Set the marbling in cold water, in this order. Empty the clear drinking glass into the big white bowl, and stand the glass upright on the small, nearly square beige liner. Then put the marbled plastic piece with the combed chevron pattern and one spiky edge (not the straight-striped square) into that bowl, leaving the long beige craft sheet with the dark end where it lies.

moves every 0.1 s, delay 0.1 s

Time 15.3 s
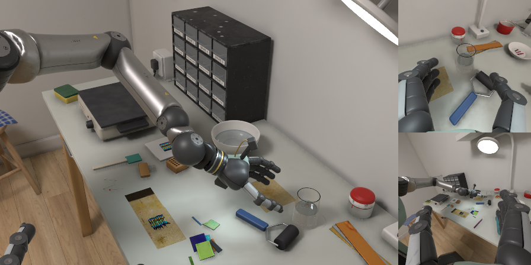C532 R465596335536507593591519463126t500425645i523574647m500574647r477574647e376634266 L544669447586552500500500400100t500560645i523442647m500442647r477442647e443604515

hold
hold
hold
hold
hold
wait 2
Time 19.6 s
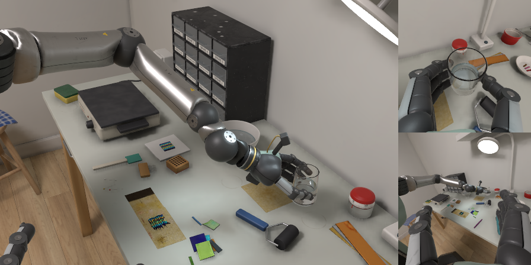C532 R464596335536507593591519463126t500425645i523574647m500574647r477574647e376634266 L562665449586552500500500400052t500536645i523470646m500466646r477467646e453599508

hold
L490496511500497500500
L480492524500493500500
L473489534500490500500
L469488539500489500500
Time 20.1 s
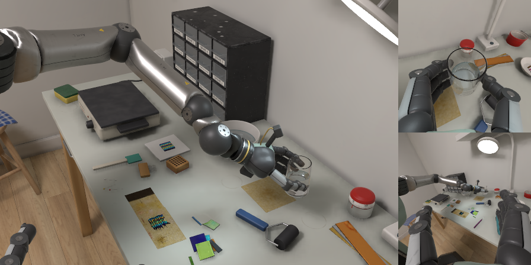C532 R464596335536507593591519463126t500425645i523574647m500574647r477574647e376634266 L555663458585552507508500400052t500536645i523470646m500466646r477467646e447596514

L468489541499488500500
L469491540497487501500
L471493538494486503500
L473495535491485504500
L476496532490485504500
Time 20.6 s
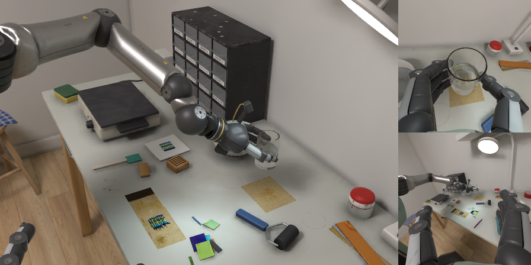C532 R464596335536507593591519463126t500425645i523574647m500574647r477574647e376633266 L540659480579556523533493406052t500536645i523470646m500466646r477467646e435590523

L479497528489485504500
L481499525488486505500
L482499523488486505500
L483499522487486505500
L484500521487487505500
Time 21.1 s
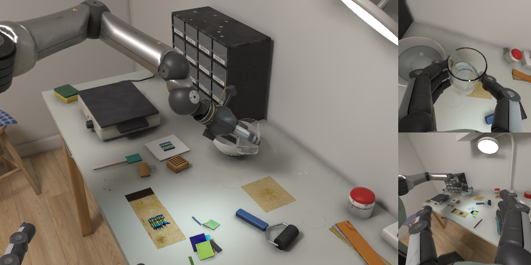C532 R465596335536507593591519463126t500425645i523574647m500574647r477574647e376633266 L530659494567568529557477421052t500536645i523470646m500466646r477467646e429586527

L485500520487487505500
L486499519488488505500
L491498515488489504500
L496498510487489503500
L501498505488489501500
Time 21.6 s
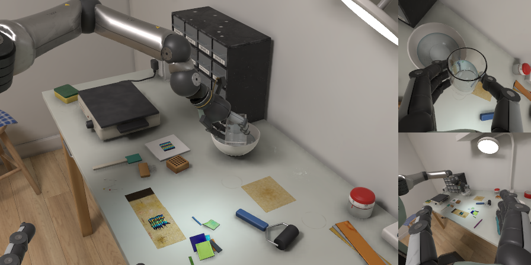C532 R464596335536507593591519463126t500425645i523574647m500574647r477574647e376633266 L524660503555580525575466442052t500536645i523470646m500466646r477467646e425584528

L505498502488489500500
L506498501488489500500
L506498502489489499500
L506500502489489498500
L506501502490489498500
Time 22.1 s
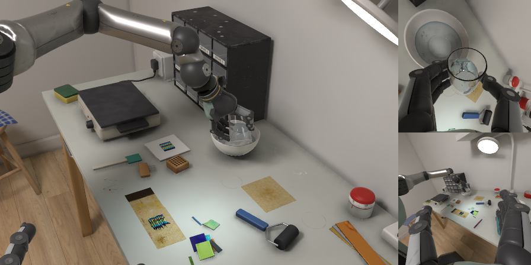C532 R465596335536507593591519463126t500425645i523574647m500574647r477574647e376633266 L528660504551584518584456468052t500536645i523470646m500466646r477467646e427584528

L505502503490488498500
L506503502490488497500
L506503503490488497500
L505503503490489496500
L505503503490488495500
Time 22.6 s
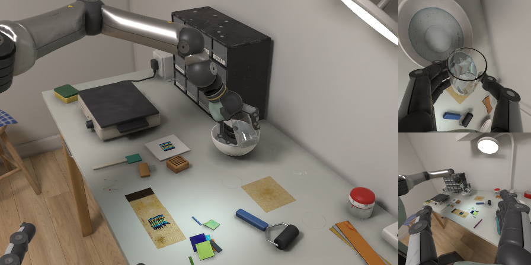C532 R465596335536507593591519463126t500425645i523574647m500574647r477574647e376633266 L532663506552585513586448497052t500536645i523470646m500466646r477467646e428585527

L504503504491488496500
L504500504490489495500
L503498504490490494500
L502496504490490493500
L502496505490490493500
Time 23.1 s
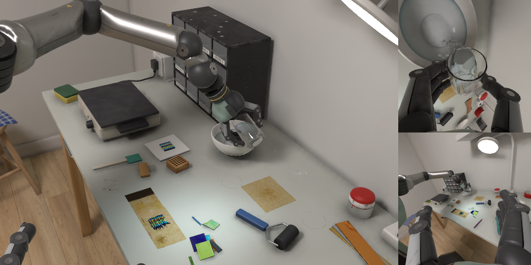C532 R465596335536507593591519463126t500425645i523574647m500574647r477574647e376633266 L535664508557582509578443525052t500536644i523470646m500466646r477467646e425584528

L501495505490490492500
L500495505490491492500
L499496505490492491500
L498496505490494490500
L497495505490495490500
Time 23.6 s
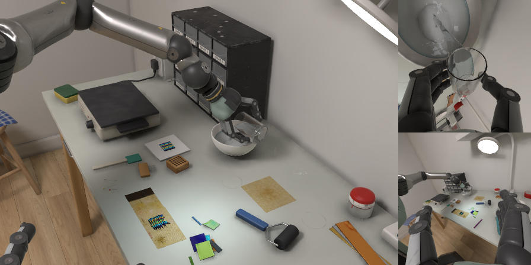C532 R465596335536507593591519463126t500425645i523574647m500574647r477574647e376633266 L536663511568573504563439548052t500536644i523470646m500466646r477467646e418581531

L496496506489495489500e485497505
L496497505489496488500e486498504
L495497505489498488500e488497503
L494497505489499488500e491496502
L493497505490500488500e492499502
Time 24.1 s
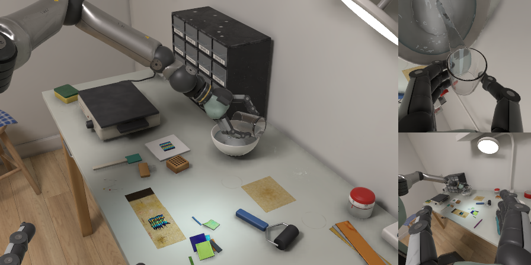C532 R464596335536507593591519463126t500425645i523574647m500574647r477574647e376634266 L535662514581558495547440565052t500536644i523470646m500466646r477467646e411579532

L493497504491500489500
L494496503492501491500
L496497501495501495500
hold
L499499499500500499500
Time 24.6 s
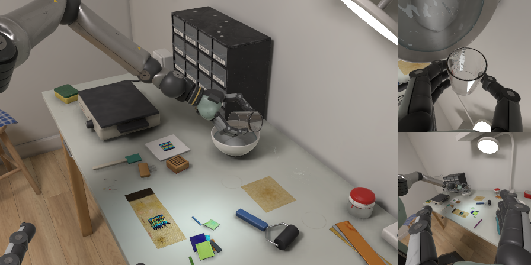C532 R464596335536507593591519463126t500425645i523574647m500574647r477574647e376634266 L533661516588546488540442571052t500536644i523470646m500466646r477467646e409579533

hold
L499498500
hold
hold
hold
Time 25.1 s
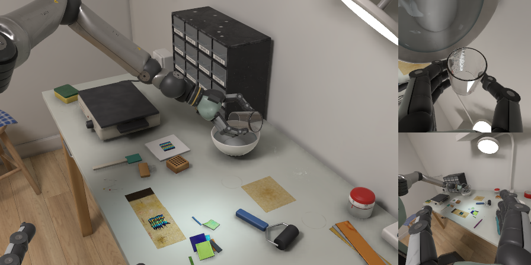C532 R465596335536507593591519463126t500425645i523574647m500574647r477574647e376634266 L533661516588546488540442571052t500536644i523470646m500466646r477467646e410579533

L498497499
hold
hold
hold
L500497497506503500500
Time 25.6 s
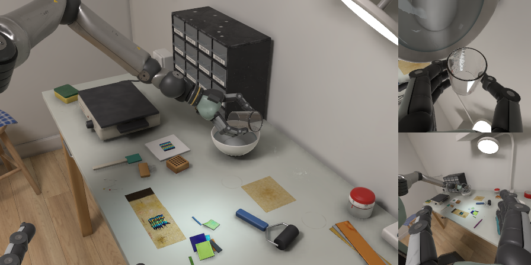C532 R464596335536507593591519463126t500425645i523574647m500574647r477574647e376634266 L533661516588546488540442571052t500536644i523470646m500466646r477467646e409579533

L501496494512505500500
L501496492515507501500
L501496492516508501500
L501495492517508501500
L501495491517508501500
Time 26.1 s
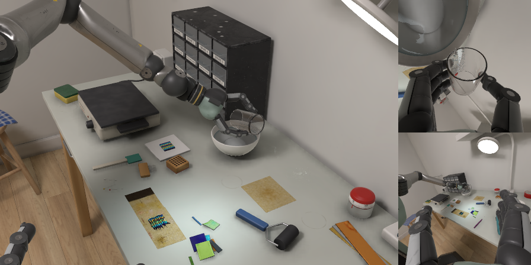C532 R465596335536507593591519463126t500425645i523574647m500574647r477574647e376634266 L534660512586550490548426547052t500536644i523470646m500466646r477467646e410579533

L501495491517508501500
L501496491516508500500
L501496491517508500500
L501497491517508501500
L501497490517508501500
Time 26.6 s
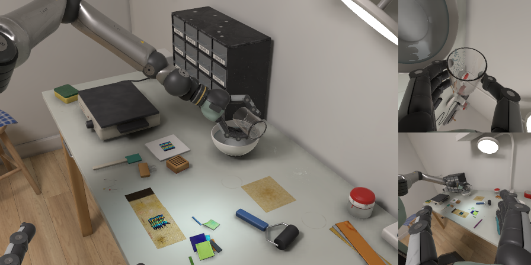C532 R465596335536507593591519463126t500425645i523574647m500574647r477574647e376634266 L535659508584553493554417514052t500536644i523470646m500466646r477467646e411578532

L501499490517508501500
L502499489516508500500
L502500488516508500500
L503501487517508501500
L503503486517508501500
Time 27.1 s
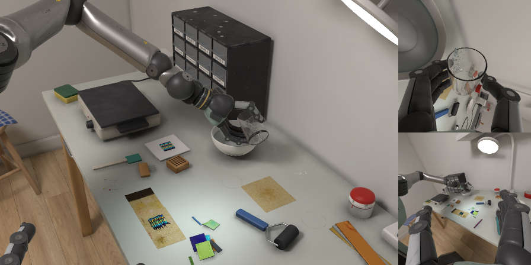C532 R464596335536507593591519463126t500425645i523574647m500574647r477574647e376634266 L536659502583556497554419479052t500536644i523470646m500466646r477467646e415580532

L503503486517508500500
L502504485517508500500
L502505485517508501500
L503506484516508501500
L504506484516507500500
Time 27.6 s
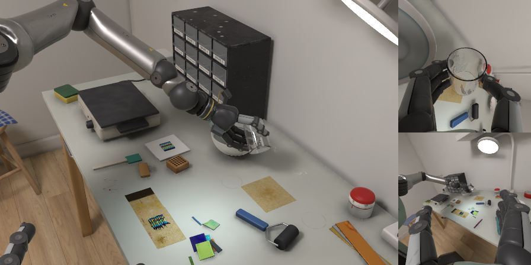C532 R464596335536507593591519463126t500425645i523574647m500574647r477574647e376634266 L539663494582557502549431446052t500536644i523470646m500466646r477467646e421584530

L503506483517508500500
L503506483517508501500
L503506484517508501500
L503507484517508501500
L503507485517508500500
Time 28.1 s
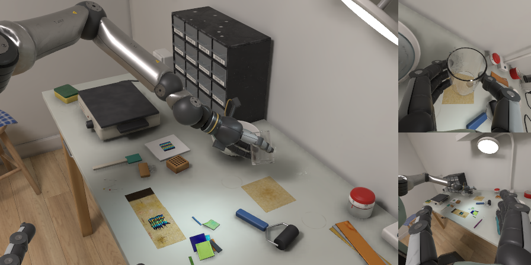C532 R464596335536507593591519463126t500425645i523574647m500574647r477574647e376634266 L541667486582556507539453421052t500536644i523470646m500466646r477467646e428589527

L503507484517508500500
L503506484517508501500
L503506483517508501500e516508491
L503506484516508500500
L503507484516508500500
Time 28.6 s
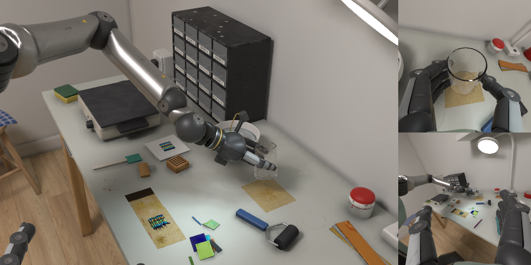C532 R465596335536507593591519463126t500425645i523574647m500574647r477574647e376634266 L543671477584553512525481405052t500536644i523470646m500466646r477467646e435594523

L502510485516508501500
L502514489512505500500
L501518494507503500500
L499519497503502500500
L499515499
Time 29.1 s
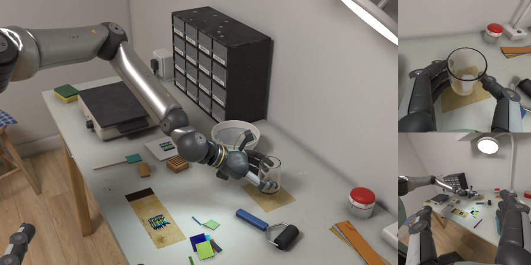C532 R465596335536507593591519463126t500425645i523574647m500574647r477574647e376634266 L544680472584552514516500401052t500536644i523470646m500466646r477467646e441600518

L499509500
hold
hold
hold
Lt500486497i500508499m500508499r500508499
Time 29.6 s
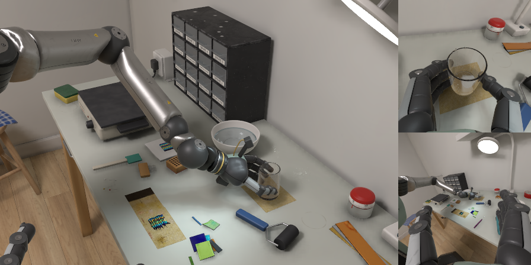C532 R464596335536507593591519463126t500425645i523574647m500574647r477574647e376634266 L544683472585552514516500401052t500536644i523470646m500466646r477467646e441601517

Lt500499500i500501500m500501500r500501500
Lt500501500i500499500m500499500r500499500
hold
Lt500500499i500499500m500499500r500499500
L499499500501500500500t500501500i500499500m500499500r500499500
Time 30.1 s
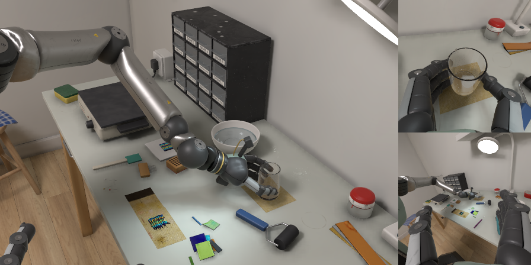C532 R464596335536507593591519463126t500425645i523574647m500574647r477574647e376634266 L544683472585552514516499401057t500538645i523468647m500464647r477465646e441601517

Lt500504500i500495500m500495500r500495500
Lt500509500i500489500m500492500r500491500
Lt500509500i500488500m500492500r500491500
Lt500506500
Lt500502500
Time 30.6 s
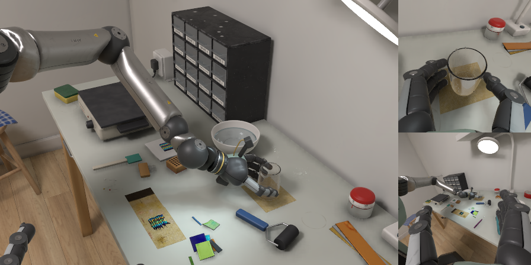C532 R464596335536507593591519463126t500425645i523574647m500574647r477574647e376634266 L544683472585552514516500401073t500546645i523457647m500456647r477456646e441601517

hold
hold
hold
hold
hold
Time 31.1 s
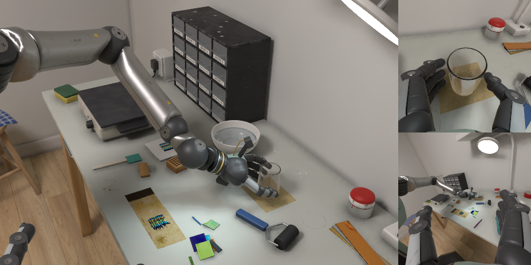C532 R464596335536507593591519463126t500425645i523574647m500574647r477574647e376634266 L544683472585552514516500401074t500547645i523455647m500456647r477456646e441601517

hold
hold
L486491497
L471483494
L460478492501502502500
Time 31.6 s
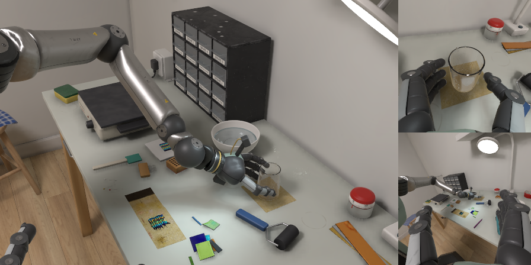C532 R465596335536507593591519463126t500425645i523574647m500574647r477574647e376634266 L538679471584552514516500401074t500547645i523455647m500456647r477456646e438599520

L457478491502505504500t500497500i500502500m500502500r500502500
L462484490503509508500t500494500i500505500m500505500r500505500
L469492491504512511500t500491500i500508500m500509500r500509500
L476497492505513512500t500489500i500511500m500511500r500511500
L479499493506513512500t500488500i500512500m500512500r500512500
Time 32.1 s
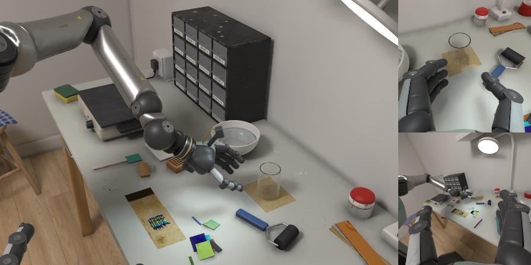C532 R464596335536507593591519463126t500425645i523574647m500574647r477574647e376634266 L520673467577563504499508400059t500539645i523462647m500463647r477463646e428590527

L480499493505514512500t500488500i500512500m500512500r500512500
L479500493505514513500t500489500i500512500m500512500r500512500
L480500493505513513500t500489500i500512500m500512500r500512500
L480500492505513512500t500489500i500507500m500505500r500506500
L480500492506513512500t500495500i500506500m500505500r500505500
